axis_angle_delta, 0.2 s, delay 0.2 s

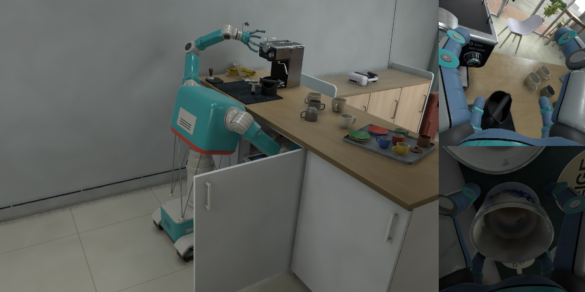R 581 -340 513, 0 0 -100, -57 82 0, 96, tips 0 -54 123, 54 0 123, 0 55 123, -54 0 124. L 520 163 1177, 84 -49 -24, 9 -32 94, 120, tips 0 67 123, 66 0 123, 0 -67 123, -66 0 123. Base. Camera -1022 -1773 1618, 49 76 -43, 85 -53 3

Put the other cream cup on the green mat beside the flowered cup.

right position: 0.0 0.0 0.3; rotation: -0.13 -0.99 0.01 4.5; gripper: 9.6; thumb: 0.0 -0.1 0.0; index: 0.0 0.0 0.0; middle: 0.0 0.0 0.0; ring: 0.0 0.0 0.0
left gripper: 12.0; thumb: 0.0 -0.1 0.0; index: 0.0 0.0 0.0; middle: 0.0 0.0 0.0; ring: 0.0 0.0 0.0
base: 0.0 0.0 0.0
